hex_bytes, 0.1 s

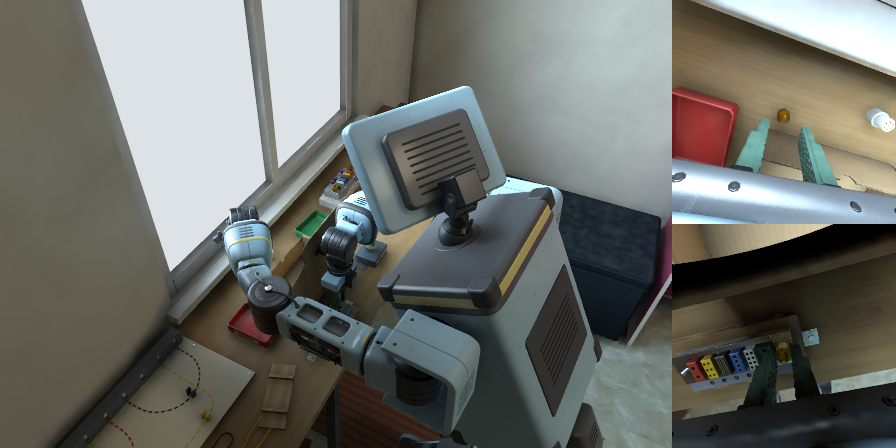R 0 1100 918, 0 100 1, 48 0 88, 18. L -241 1091 996, 1 100 -1, 39 0 92, 34. Base. Camera 1941, -1 67 74, 100 1 0

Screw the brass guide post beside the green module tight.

7FF7FF8007EF815A78FFF800800800800800800B1C800800800
